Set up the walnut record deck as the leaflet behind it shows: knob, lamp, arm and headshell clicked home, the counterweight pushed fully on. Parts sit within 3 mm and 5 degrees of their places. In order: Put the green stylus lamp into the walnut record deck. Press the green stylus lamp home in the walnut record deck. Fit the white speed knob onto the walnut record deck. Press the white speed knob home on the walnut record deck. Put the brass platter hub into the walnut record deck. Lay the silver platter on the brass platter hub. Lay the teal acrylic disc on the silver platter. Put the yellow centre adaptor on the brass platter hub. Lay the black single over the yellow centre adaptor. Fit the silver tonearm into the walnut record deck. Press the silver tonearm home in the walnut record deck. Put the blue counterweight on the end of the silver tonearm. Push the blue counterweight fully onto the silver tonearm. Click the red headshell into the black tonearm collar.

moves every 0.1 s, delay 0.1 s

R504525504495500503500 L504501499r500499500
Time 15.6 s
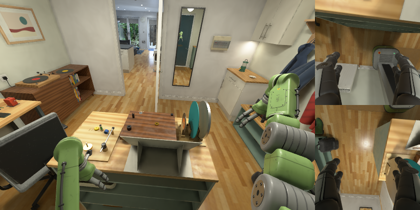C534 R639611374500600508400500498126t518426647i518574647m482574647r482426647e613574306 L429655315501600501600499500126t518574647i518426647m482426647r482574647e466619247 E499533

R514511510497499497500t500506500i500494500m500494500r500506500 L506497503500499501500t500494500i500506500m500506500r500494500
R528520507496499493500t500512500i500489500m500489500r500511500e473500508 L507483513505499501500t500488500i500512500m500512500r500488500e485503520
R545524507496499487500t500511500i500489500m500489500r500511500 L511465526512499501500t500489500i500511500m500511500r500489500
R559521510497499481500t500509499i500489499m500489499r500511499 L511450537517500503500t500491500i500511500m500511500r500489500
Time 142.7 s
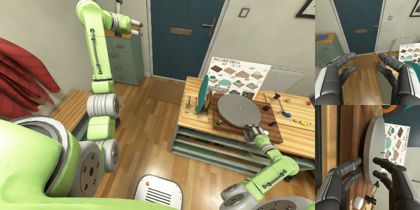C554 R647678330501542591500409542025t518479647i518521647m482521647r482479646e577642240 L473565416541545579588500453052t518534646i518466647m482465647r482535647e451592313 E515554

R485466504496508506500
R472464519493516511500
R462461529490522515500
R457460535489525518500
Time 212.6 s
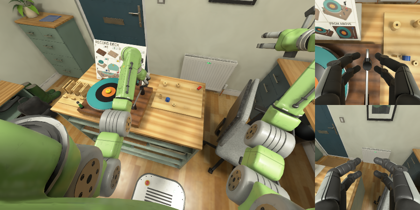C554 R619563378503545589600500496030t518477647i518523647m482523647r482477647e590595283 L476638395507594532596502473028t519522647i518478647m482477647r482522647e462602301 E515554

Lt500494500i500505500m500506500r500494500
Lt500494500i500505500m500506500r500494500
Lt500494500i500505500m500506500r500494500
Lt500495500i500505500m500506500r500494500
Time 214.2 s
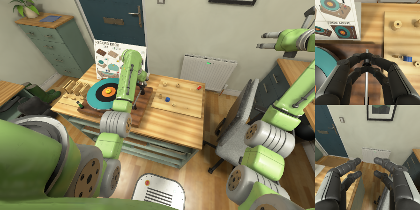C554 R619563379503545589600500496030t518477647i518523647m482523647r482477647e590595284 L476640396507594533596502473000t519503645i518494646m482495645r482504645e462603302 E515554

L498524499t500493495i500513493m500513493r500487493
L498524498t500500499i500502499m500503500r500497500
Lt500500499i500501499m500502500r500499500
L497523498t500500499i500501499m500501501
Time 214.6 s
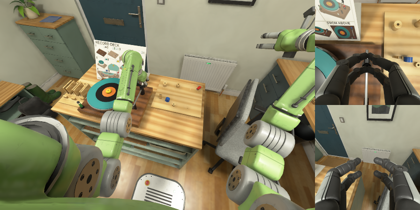C554 R619563379503545589600500496030t518477647i518523647m482523647r482477647e589595284 L476641396507594533596502473000t519506645i518493646m482494643r482504643e462604303 E515554

Lr500500501
Lm500500502r500500502
Lr500500502
Lt500498500m500499502r500501502
hold
Lm500498502r500502502
Lt500498499
L498517497
L498505497i500503499
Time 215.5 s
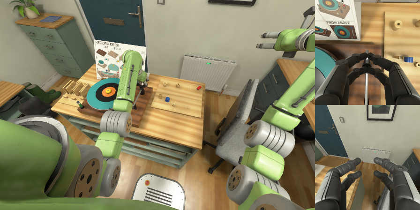C554 R619563379503545589600500496030t518477647i518523647m482523647r482477647e589595284 L476641396507594533596502473000t519506645i518493645m482494641r482505641e462604303 E515554

L500492497i500502499m500497503r500503503
L508481496t500508501i500493501m500488504r500512504
L521476494500500500500t500521502i500480502m500476504r500525504
L541487490498501500500t500526501i500474501m500472502r500529502
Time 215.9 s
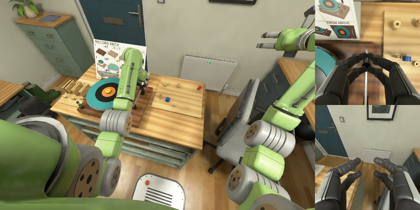C554 R619563378503545589600500496030t518477647i518523647m482523647r482477647e590594282 L479636394507595531596502473004t519510646i518490646m482487645r482512645e465600301 E515554

L558502488498501500500m500480501r500521501
L564513488497501500500m500491499r500509499
L562520489497501500500i500496500m500499500
L554531490497501500500m500501500r500499500
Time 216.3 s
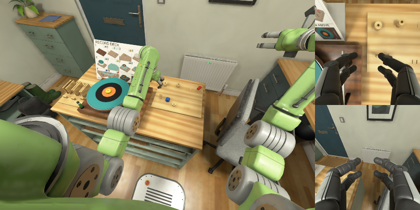C554 R619563378503545589600500496030t518477647i518523647m482523647r482477647e590594283 L503638390507596528596501472050t519533646i518467647m482464647r482536647e475598302 E515554

L544539491498501499500t500499500m500502500
Re500500500 L529538493i500501500r500498500e513516501
L516530496
L505516498m500501500
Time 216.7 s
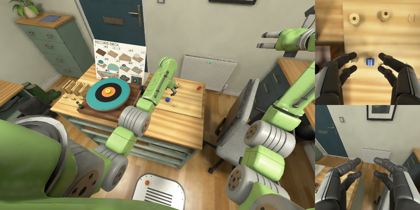C554 R619562378503545589600500496030t518477647i518523647m482523647r482477647e589594282 L520653386507597525596501471050t519533646i518467647m482466647r482534647e481602302 E515554

L500504499m500501500r500499500
Lr500499500
Lm500501500
Li500501500m500502500r500499500
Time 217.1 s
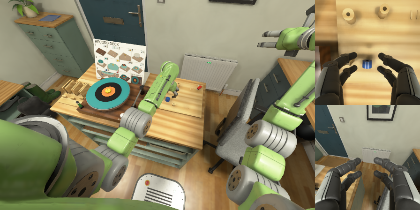C554 R619562378503545589600500496030t518477647i518523647m482523647r482477647e590593282 L521656387507597525596500471049t519533646i518467647m482467647r482533647e481603302 E515554

Lr500499500
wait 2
L499507498501500504500t500496500i500503500m500503500r500496500e504496501
L500514498502500508500t500488497i500519495m500519495r500482496
L500515498t500499500i500502500m500502500r500498500
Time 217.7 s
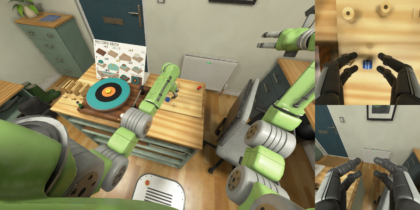C554 R619563378503545589600500496030t518477647i518523647m482523647r482477647e589594282 L521660386502596526595506471039t519528646i518473646m482473646r482528646e483603302 E515554

L499514498501500502500t500501501i500498501r500501501
L499514499
L499513499
L499507499500500500500i500499500m500499500r500501500
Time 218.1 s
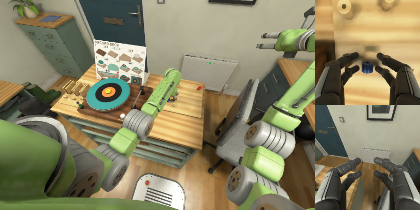C554 R619563378503545589600500496030t518477647i518523647m482523647r482477647e589594282 L521666386500596527595508471042t519529647i518471647m482471647r482528647e483606301 E515554

hold
L499499499
Lt500497500i500504500m500503500r500497500
Lt500491500i500507500m500509500r500494500
Lt500494500i500506500m500510500
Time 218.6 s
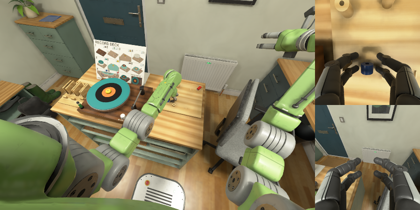C554 R619563378503545589600500496030t518477647i518523647m482523647r482477647e589594282 L521667386500596527595508471039t519527647i518473647m482472647r482527647e483606302 E515554

Lt500494500i500506500m500505500r500495500
Lt500496500i500505500m500501500r500495500
Lt500494498i500508497m500509497r500491497
Lt500481491i500527487m500530486r500471487
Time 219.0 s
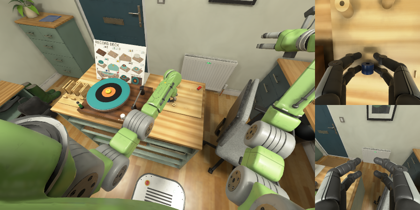C554 R619563378503545589600500496030t518477647i518523647m482523647r482477647e589594282 L521667386500596527595508471023t519519647i518480647m482477647r482523647e483606302 E515554

Lt500470483i500541474m500546472r500456473
Lm500546471r500455472
Lt500512506i500485508m500502501r500497501
Li500483508
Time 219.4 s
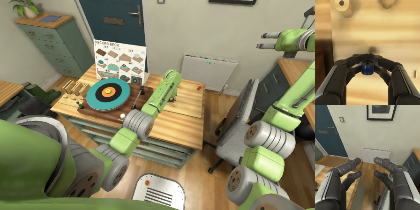C554 R619563378503545589600500496030t518477647i518523647m482523647r482477647e589594282 L521667386500596527595508471000t519508642i518497640m482480646r482521646e483606301 E515554

Lt500512505r500496501
Lm500504499r500494499
Lt500501500i500497501m500505499r500493499
Lm500506499r500493498
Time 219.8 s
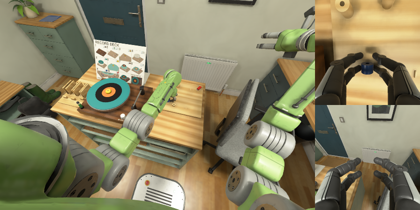C554 R619563378503545589600500496030t518477647i518523647m482523647r482477647e589594282 L521667386500596527595508471022t519519647i518481647m482478648r482522648e483606302 E515554

L498500499m500507499r500492498
L498501499t500499500i500501500m500508498
Lm500509498r500492498
Lm500510497r500491497
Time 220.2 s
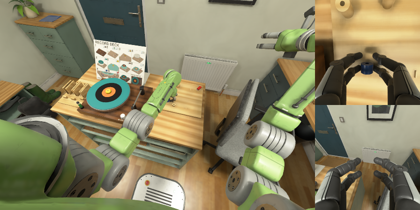C554 R619563378503545589600500496030t518477647i518523647m482523647r482477647e589594282 L521667386500596527595508471022t519518647i518481647m482478648r482521648e483606302 E515554

hold
Lm500511497r500490497
L499493499m500512496r500490497
L499480499
L497466501m500513496r500489496
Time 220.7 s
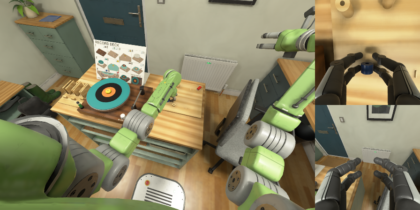C554 R619563378503545589600500496030t518477647i518523647m482523647r482477647e589594282 L521665386499596526595509471021t519518647i518481647m482478648r482521647e483605301 E515554

L492456503m500513496r500488496
L483452508500500499500m500514495
L473453515r500487496
L461462522499499498500m500515495r500487495
